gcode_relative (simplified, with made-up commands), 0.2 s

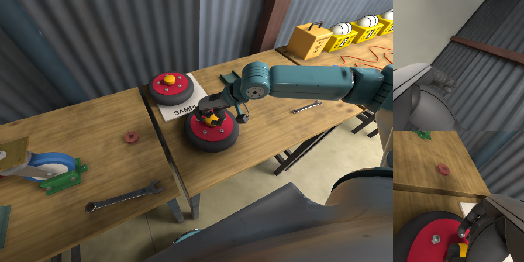R 441 -221 92, 0 0 -100, 75 66 0, 10, tips 17 29 107, 17 65 108, 7 43 74. L 434 438 631, 100 -9 2, -8 -96 -26, 96, tips 15 12 123, 21 -106 124, 4 -106 125. Base. Head -25 54. Camera 134 -31 535, 53 -25 -81, -42 -91 0

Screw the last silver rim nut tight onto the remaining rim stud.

T1 G91 G1 X-1.8 Y8.7 Z-11.9 A0.0 B0.0 C6.1 S10.4
